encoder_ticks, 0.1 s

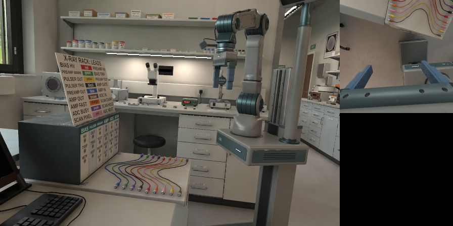R joints -43 -2 -1 110 0 73 42, 332 247 422, 0 0 -100, 0 -100 0, 110. Torso joints 515. Base. Camera 712 1079 439, -21 -97 -15, -98 21 6
1561,2021,2042,3298,2048,2873,2529,110,515,0,0,2048

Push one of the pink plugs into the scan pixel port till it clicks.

1564,2021,2044,3296,2048,2875,2527,110,488,0,0,2048
